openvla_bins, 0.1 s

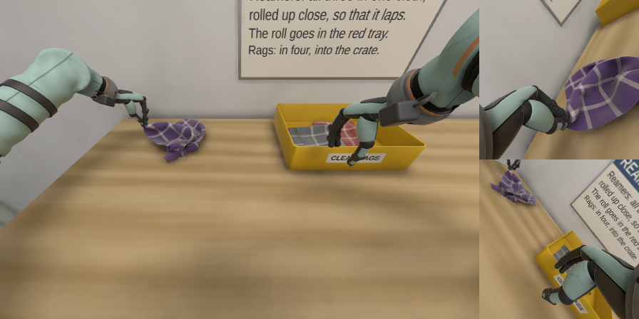R 189 -17 319, 0 75 66, -17 -65 74, 40, tips 13 13 104, 18 65 105, 4 66 106. L -294 -118 538, 5 70 71, -41 66 -62, 0, tips 9 -33 104, 17 -37 103, 4 -40 105. Base. Head 0 18. Camera 321, 0 -77 -64

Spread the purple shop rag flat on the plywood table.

128 128 128 128 128 128 127 128 128 128 128 128 128 128 128 128 133 128 128 128 128 128 0 128 128 128 128 128 128 128 128 128 128 133 128 128 128
